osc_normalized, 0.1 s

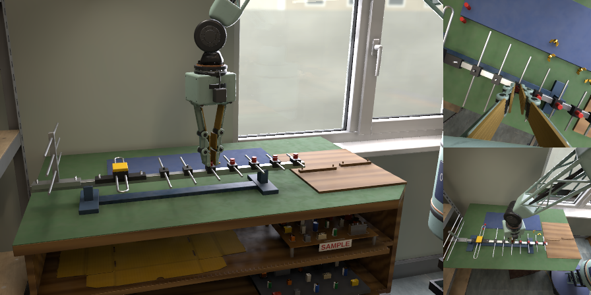R 790 -207 907, 0 -1 -100, -96 -28 0, 13. Base. Camera 1046 933 1293, -23 -93 -29, -97 24 0

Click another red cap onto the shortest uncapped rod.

[0.000, 0.000, 0.003, 0.003, 0.004, 0.000, 0.64, 0.000, 0.000, 0.000]
